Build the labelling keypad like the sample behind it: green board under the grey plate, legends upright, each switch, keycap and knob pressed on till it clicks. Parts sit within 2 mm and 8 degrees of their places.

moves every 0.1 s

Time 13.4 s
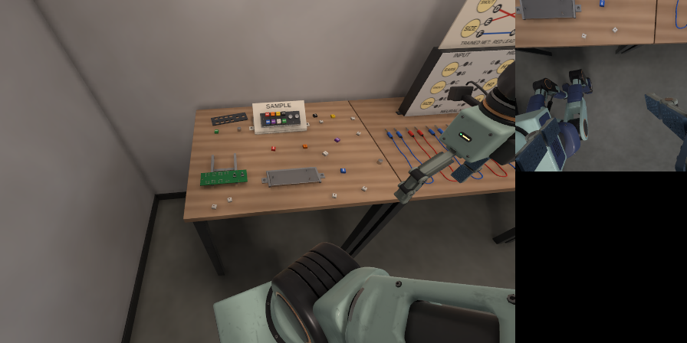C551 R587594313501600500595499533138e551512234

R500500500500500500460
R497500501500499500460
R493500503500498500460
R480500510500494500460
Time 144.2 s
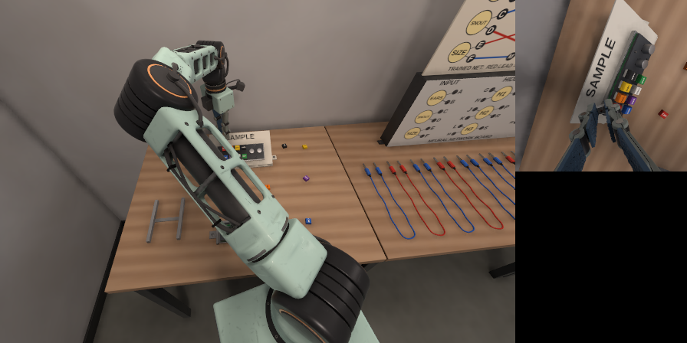C551 R469636404501600503566502425014e462546317

R508501428499516499500e484469442
R508501429498517499500e488476444
R508501428498517499500e493478444
R509503428498517499500e498480444
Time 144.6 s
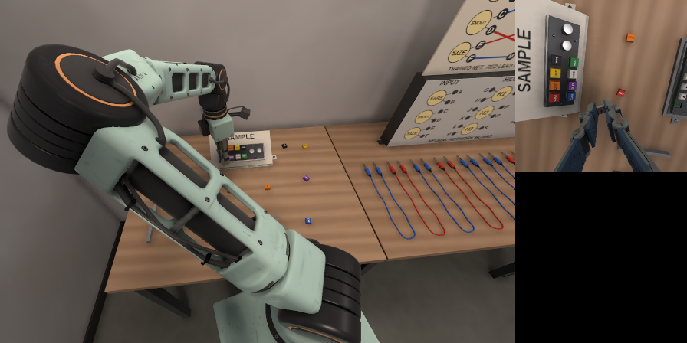C551 R473636373501600503545502411014e457533291

R508508429498517499500e500485446
R508515432498516499500e500491450
R507522436499515499500
R507525446499513499500
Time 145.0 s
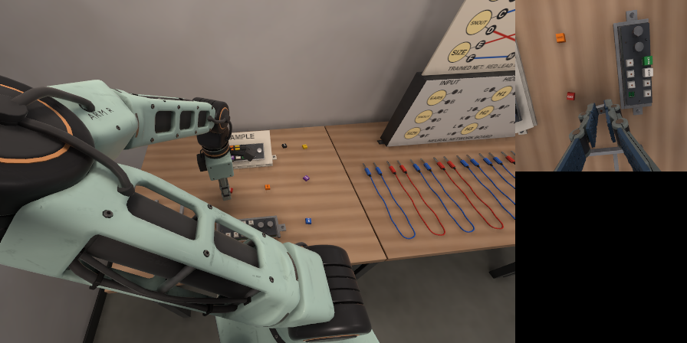C551 R475642343502600502522501402014e457527268

R505525458499510499500
R503522472499507499500
R502517485499504499500
R501511494
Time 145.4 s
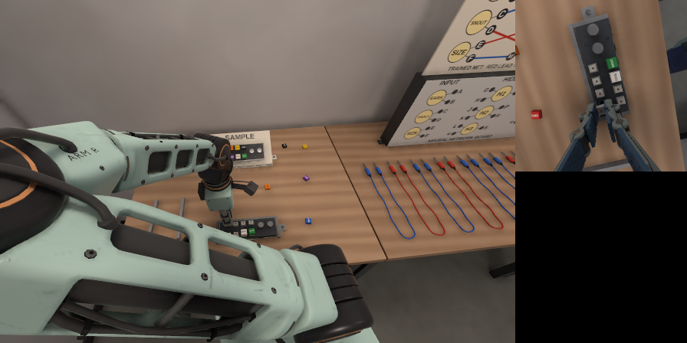C551 R477652329503600501510500401014e456528262

R500505498
R500502499
hold
hold
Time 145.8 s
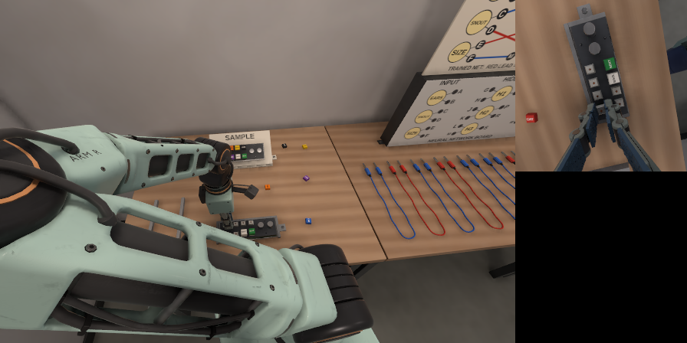C551 R477654329503600500510500401014e455529263

hold
R499501501
R498502501500501501500
R498504500
R499505500
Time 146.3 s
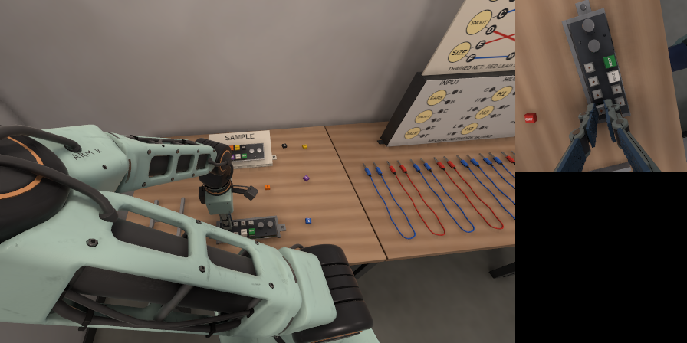C551 R476655329502600500509500400014e455529264

R500505500
R500504500
R500504500e495505500
R500504500e495505500
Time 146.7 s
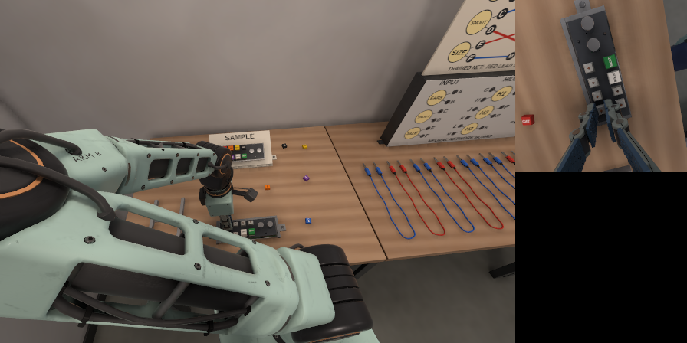C551 R476657329502600500510500400014e454530265

Re498502500
hold
hold
R500500500500500499510
R500500500500500500505
